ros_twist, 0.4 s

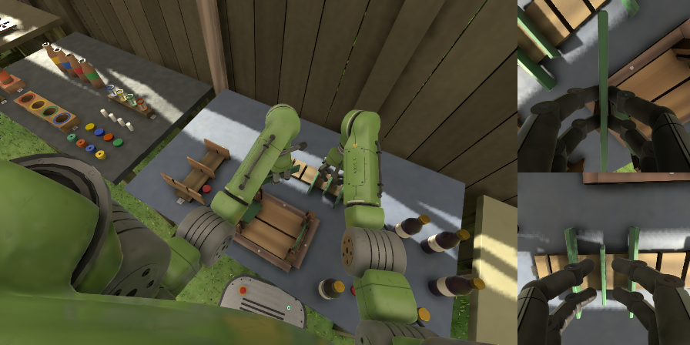R 552 -101 123, -1 0 -100, 20 98 0, 17, tips 18 -17 147, 18 16 146, -18 17 146, -18 -16 146. L 477 87 156, 2 0 -100, -78 -63 -1, 2, tips 18 8 146, 18 -9 146, -18 -8 146, -18 9 146. Base. Camera 99 22 797, 49 16 -85, 32 -95 0

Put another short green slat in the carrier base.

right_twist: {linear: {x: 0.050, y: -0.012, z: -0.090}, angular: {x: -0.01, y: -0.01, z: 0.00}}
right_gripper: {position: 0.017}
right_thumb: {thumb_x: 0.000, thumb_y: 0.000, thumb_z: 0.000}
right_index: {index_x: 0.000, index_y: 0.000, index_z: 0.000}
right_middle: {middle_x: 0.000, middle_y: 0.000, middle_z: 0.000}
right_ring: {ring_x: 0.000, ring_y: 0.000, ring_z: 0.000}
left_twist: {linear: {x: -0.155, y: -0.001, z: 0.000}, angular: {x: 0.00, y: 0.00, z: -0.71}}
left_gripper: {position: 0.000}
left_thumb: {thumb_x: 0.000, thumb_y: 0.000, thumb_z: 0.000}
left_index: {index_x: 0.000, index_y: 0.000, index_z: 0.000}
left_middle: {middle_x: 0.000, middle_y: -0.001, middle_z: 0.004}
left_ring: {ring_x: 0.000, ring_y: 0.000, ring_z: 0.000}
cmd_vel: {linear: {x: 0.000, y: 0.000}, angular: {z: 0.000}}
